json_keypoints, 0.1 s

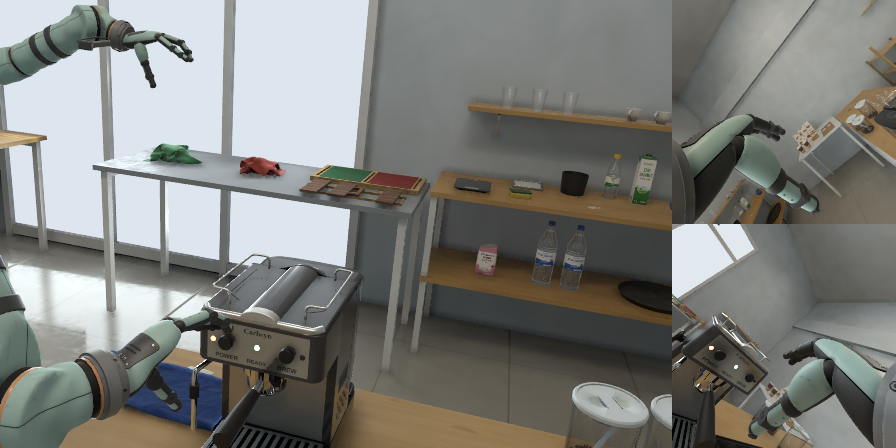R 288 -694 292, 76 9 -64, 64 7 77, 81, tips 13 -10 103, 20 89 104, 6 90 105. L 603 -33 561, 37 -49 -79, -47 63 -61, 81, tips 13 10 103, 20 -89 104, 6 -89 106. Base. Camera -25 -1225 662, 66 69 -30, 73 -68 8
{"right": {"points": [196.6, -705.0, 368.4, 256.1, -698.0, 252.9, 320.2, -690.8, 330.2], "thumb": [12.7, -10.3, 103.3], "index": [20.0, 89.3, 104.2], "middle": [5.7, 89.6, 104.9]}, "left": {"points": [559.4, 25.5, 655.4, 579.6, -1.7, 529.7, 627.3, -65.3, 591.4], "thumb": [12.8, 10.2, 103.3], "index": [20.3, -88.8, 104.4], "middle": [5.8, -89.5, 105.8]}, "base": [0.0, 0.0, 0.000]}

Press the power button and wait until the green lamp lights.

{"done": true}
